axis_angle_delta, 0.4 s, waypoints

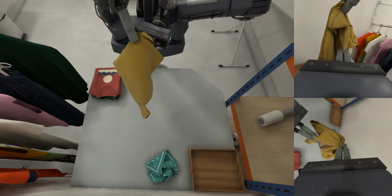R 528 -21 538, 60 38 -70, 68 23 70, 4. L 487 -6 424, 90 -43 -4, -43 -90 0, 3. Base. Camera 829 28 817, -42 -3 -91, -3 100 -2

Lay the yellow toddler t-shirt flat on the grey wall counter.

right position: 0.0 0.0 0.0; rotation: 0.81 -0.59 -0.04 0.2; gripper: 2.0
left position: 0.0 0.0 0.0; rotation: 0.22 -0.87 -0.44 0.1; gripper: 0.0
base: 0.0 0.0 0.0
